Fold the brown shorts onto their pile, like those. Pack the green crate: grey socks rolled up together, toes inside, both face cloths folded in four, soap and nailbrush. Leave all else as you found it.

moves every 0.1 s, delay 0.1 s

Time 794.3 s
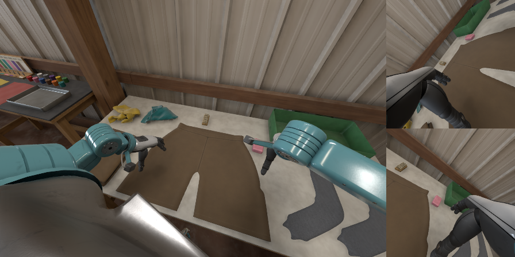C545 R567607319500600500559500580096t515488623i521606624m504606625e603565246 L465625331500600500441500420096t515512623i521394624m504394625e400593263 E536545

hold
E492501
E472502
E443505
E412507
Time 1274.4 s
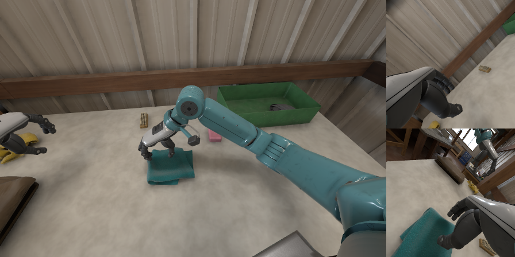C545 R479604322499600500400499491052t515513624i521580626m504580625e566587310 L404578316498593537503538407039t515480624i521426625m504426625e374553210 E478545

R527495503
R527495503
R526494503
R524495503
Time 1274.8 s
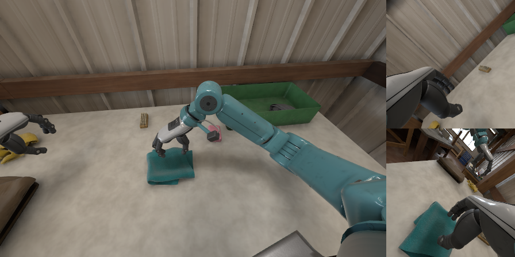C545 R490601323499600500400499491052t515513624i521580626m504580625e576586309 L404578316498593537503538407039t515480624i521426625m504426625e374553210 E478545

R521496503
R516497502
R511497502
R506499501e502501498
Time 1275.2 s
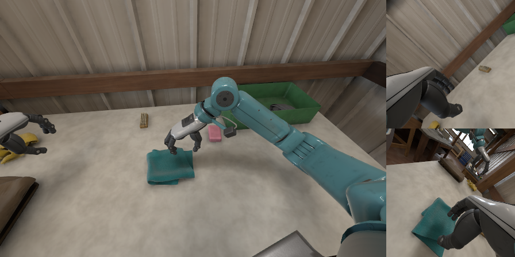C545 R498600324499600500400499491052t515513624i521580626m504580625e582584308 L404578316498593537503538407039t515480624i521426625m504426625e374553210 E478545

hold
hold
hold
R500502500t500505500i500496500m500496500
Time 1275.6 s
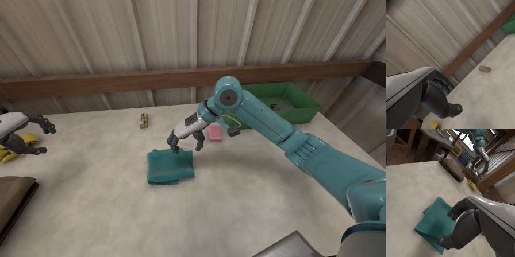C545 R499600324499600500400499491052t515513624i521580626m504580625e582585308 L404578316498593537503538407039t515480624i521426625m504426625e374553210 E478545

R500506499500500501500t500506500i500495500m500495500
R500512498500500502500i500495500m500495500
R501516497500500503500t501500500i500499500m500499500
R501520497500500503500t501505499i500496499m500498499
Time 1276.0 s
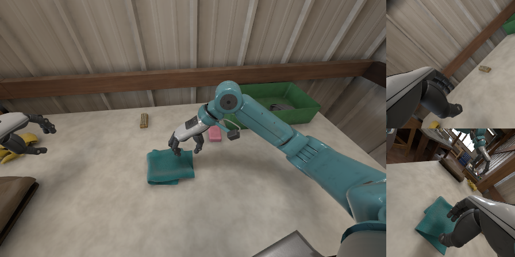C545 R499604323497600500400497491042t515518624i521575626m504575625e584587305 L404578316498593537503537407039t515480624i521426625m504426625e374553210 E478545

R500523497500500504500t500501500i500498500m500498500
R500524496500500504500t500504500i500497500m500498500
R501524497500500503500t500510499i500493499m500496500
R501522498500500502500t500502500i500498500m500499500
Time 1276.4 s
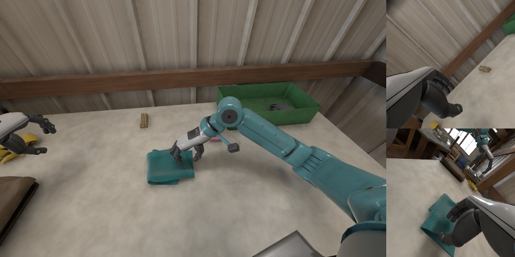C545 R499614322492600500401492490033t515523624i521571625m504572625e588591300 L404578316498593537503538407039t515480624i521426625m504426625e374553210 E478545

R500519499500500502500t500497500i500502500
R500514499
R500509500m500501500
R500504500
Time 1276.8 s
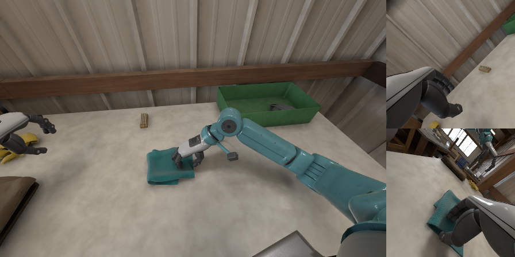C545 R499620322490599500401490491036t515521624i521572625m504572625e589593297 L404578316498593537503538407039t515480624i521426625m504426625e374553210 E478545

hold
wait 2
R500502500
R500504500
R500504500
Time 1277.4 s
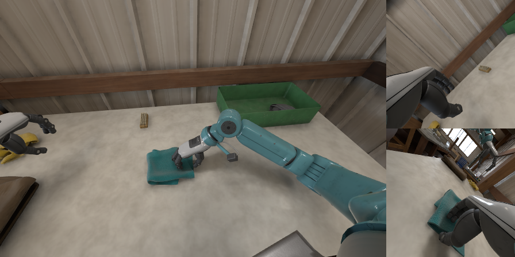C545 R499621322490599500401490491037t515521624i521573625m504573625e589594296 L404578316498593537503538407039t515480624i521426625m504426625e374553210 E478545

R500503500
hold
hold
R500502500
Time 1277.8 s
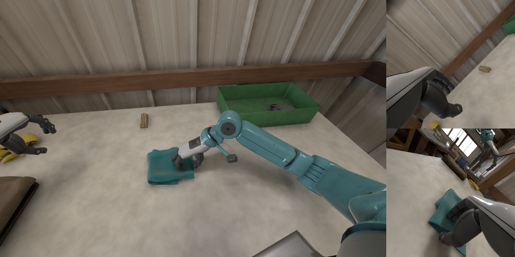C545 R499622322490599500401490490037t515521624i521573625m504573625e589594296 L404578316498593537503538407039t515480624i521426625m504426625e374553210 E478545

Rt500502500i500498500m500498500
Rt500504500m500499500
Rt500501500m500498500
Rt500505500i500497500
Rt501512498i500492499m500496499
Rt501518495i499488497m500493498
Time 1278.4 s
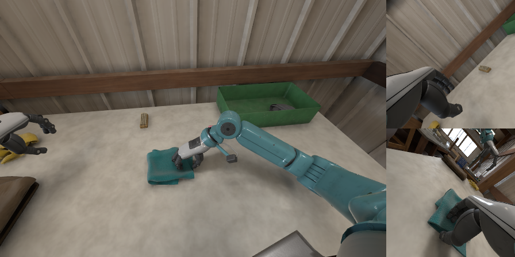C545 R499621322490599500401490490031t515525624i521571625m504571625e589594296 L404578316498593537503538407039t515480624i521426625m504426625e374553210 E478545

R500502500t501516496i499488497m500493499
Rt501509498
Rt500500501i500498500
Rt499496502i500501501m500499501
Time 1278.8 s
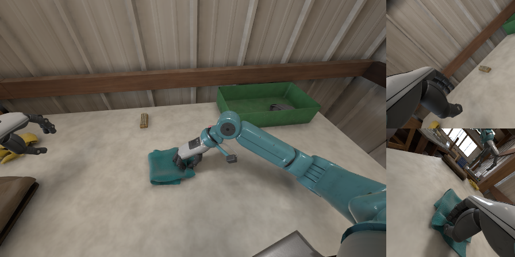C545 R499622322490599500401490490008t516539621i520560623m504565624e589594296 L404578316498593537503538407039t515480624i521426625m504426625e374553210 E478545

R501502500t499495502
Rt500495502i501503502
Rt499492502i501504502m500500501
Ri501505502
Rt500497501i500502501m500499501
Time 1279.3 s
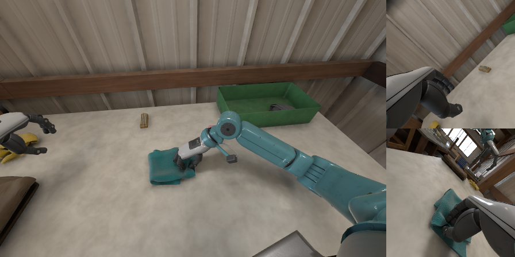C545 R499622322490599500401490490016t515533623i521562625m504565625e589594296 L404578316498593537503538407039t515480624i521426625m504426625e374553210 E478545

R500502500t500503500i500499500
Rt501510497i500495498m500497499
R500502500t502517495i500490497m500495498
Rt502515495m500495498
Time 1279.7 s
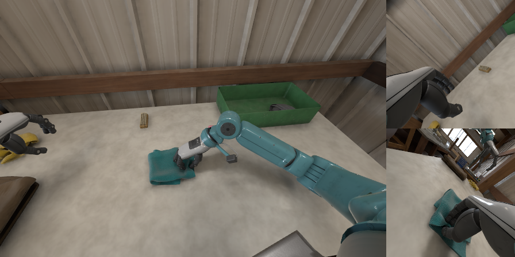C545 R499622322490599500401490490009t516537622i521559624m504563625e589594296 L404578316498593537503538407039t515480624i521426625m504426625e374553210 E478545

R501501500i499493498
Rt501510496i499492497m500497499
Ri499491497m500497499
R500502501
Rt502510496m500497499
hold
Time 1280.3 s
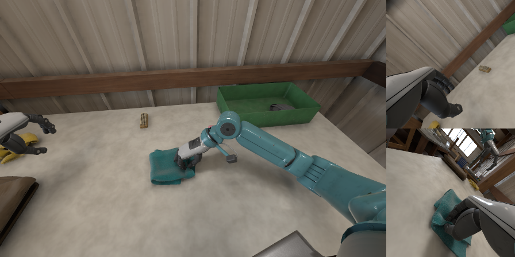C545 R499622322490599500401490490002t515542621i521558624m504559623e589594296 L404578316498593537503538407039t515480624i521426625m504426625e374553210 E478545

Rm500497500
R501502500i500491497
hold
Rt502511496i500490497m500497499
hold
Rm500497499
Rt502512496i499490496
Rm500497499
hold
Rt502512495i499489496m500496499
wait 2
R500500500
R500498500t502513495
R499494500
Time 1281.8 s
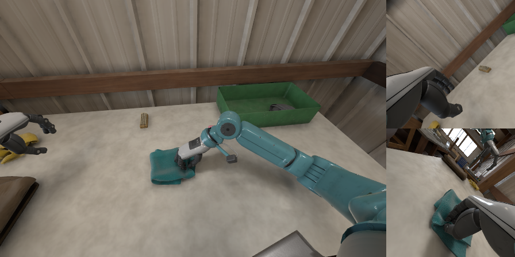C545 R499622322490599500401490490001t515542622i521558625m504558624e589594296 L404578316498593537503538407039t515480624i521426625m504426625e374553210 E478545

R498490500499500499500
R497486500499500498500
R497485499500500498500
R495484498500500498500
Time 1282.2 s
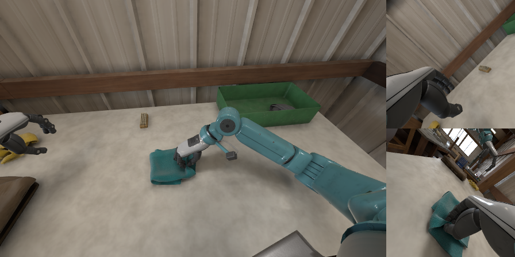C545 R498617321492600499401492491001t515542622i521558625m504558624e587592299 L404578316498593537503537407039t515480624i521426625m504426625e374553210 E478545

R493485498500500497500
R491486498500500497500
R489488497500500497500
R488489497500500497500
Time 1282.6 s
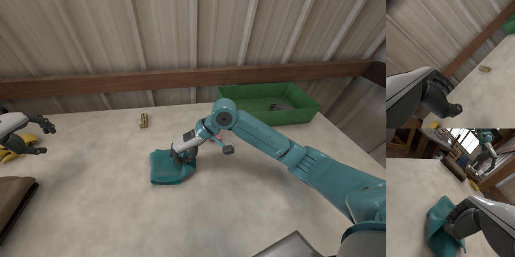C545 R495611321496600499401496491001t515542622i521558625m504558624e582591303 L404578316498593537503537407039t515480624i521426625m504426625e374553210 E478545

R488489497500500497500
R487491497500500497500
R486493497501500496500
R484494496501500496500
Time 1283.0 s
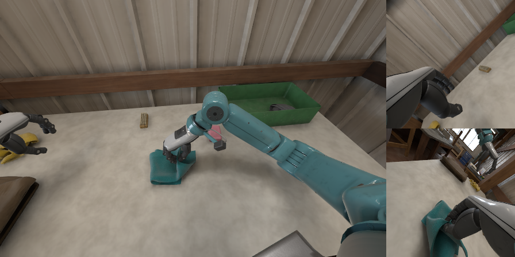C545 R490607319500600500400500491001t515542622i521558625m504558624e574589307 L404578316498593537503537407039t515480624i521426625m504426625e374553210 E478545

R484496496500500497500
R486497497500500497500
R488497497500500497500
R491498498
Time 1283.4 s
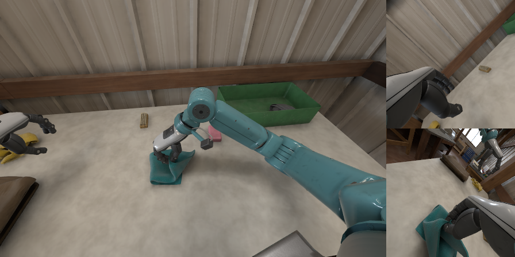C545 R484605318506600500401506491001t515542622i521558625m504558624e566588310 L404578316498593537503537407039t515480624i521426625m504426625e374553210 E478545

R494499499
hold
hold
hold
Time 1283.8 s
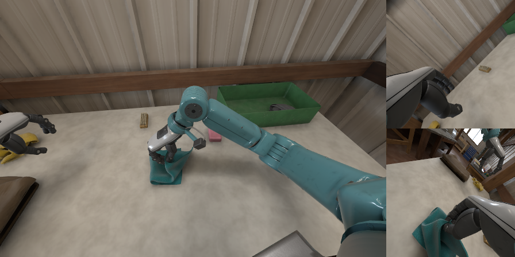C545 R482605317507600500401507491001t515542622i521558625m504558624e565587310 L404578316498593537503537407039t515480624i521426625m504426625e374553210 E478545

hold
hold
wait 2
R499499500
R497497500
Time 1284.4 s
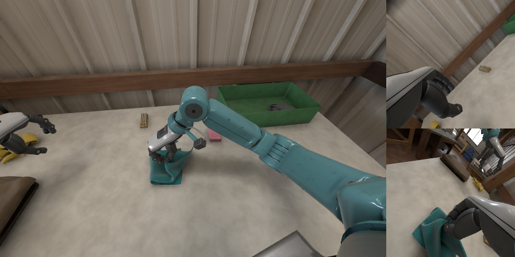C545 R482605317507600500401507491001t515542622i521558625m504558624e565587310 L404578316498593537503537407039t515480624i521426625m504426625e374553210 E478545

R493494500
R490492500501500499500
R488489499
R487488499
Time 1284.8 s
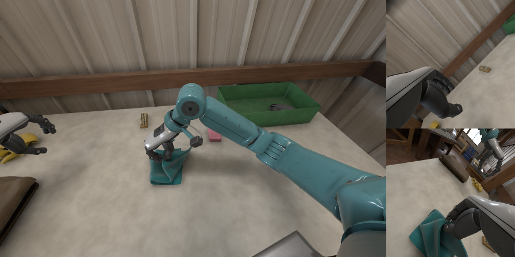C545 R479602317507600501401507491001t515542622i521558625m504558624e560585311 L404578316498593537503537407039t515480624i521426625m504426625e374553210 E478545

R486487499500499500500
R486488499
R485488499
R484489500
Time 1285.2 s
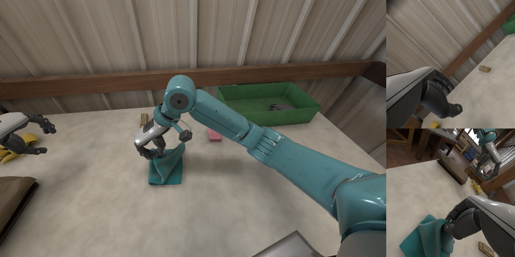C545 R473597317508600501401508490001t515542622i521558625m504558624e553582313 L404578316498593537503537407039t515480624i521426625m504426625e374553210 E478545

R483491499
R483493499
R482494499e486490503
R482495499e488486505
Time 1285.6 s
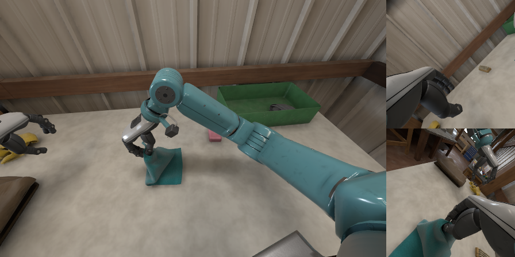C545 R466593317508600501401508490001t515542622i521558625m504558624e546578314 L404578316498593537503537407039t515480624i521426625m504426625e374553210 E478545

R482497499e488488504
R481499499
R481502499501500499500
R482504498501500498500
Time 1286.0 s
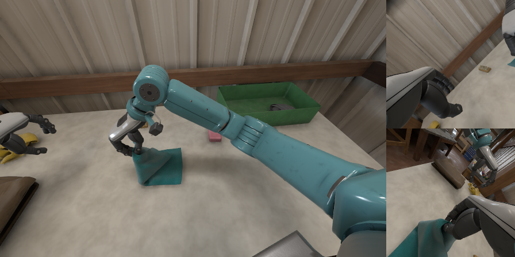C545 R458592316508600501401508490001t515542622i521558625m504558624e540574315 L404578316498593537503537407039t515480624i521426625m504426625e374553210 E478545

R484505498
R486505499500500499500
R490504500
R494502500
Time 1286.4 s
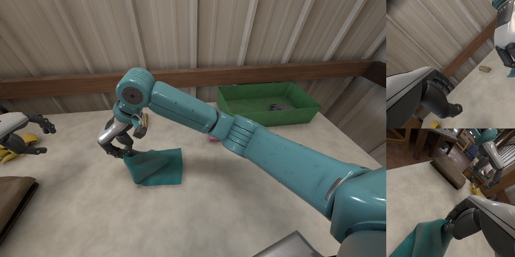C545 R452594316510599501401510490001t515542622i521558625m504558624e535573314 L404578316498593537503537407039t515480624i521426625m504426625e374553210 E478545

R498501500
hold
hold
R500500500
